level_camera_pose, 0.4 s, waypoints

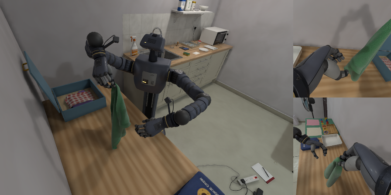R -130 383 567, 42 91 -1, -2 0 -100, 0, tips 14 43 124, 22 52 126, 3 50 125, -13 47 121, -27 49 110. L 18 573 492, -56 62 55, 70 0 72, 37, tips 15 -21 125, 20 -73 126, 4 -73 125, -13 -73 121, -28 -75 109. Base. Camera 1690, 5 62 78, 100 -9 0
R468596392542591499498500400000t500500500i500500500m500500500r500500500l500500500 L505643373444562555570500572037t500500500i500500500m500500500r500500500l500500500 B500500500

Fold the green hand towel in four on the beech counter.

Rt507542474i496473486m502489493r500501500l500501500
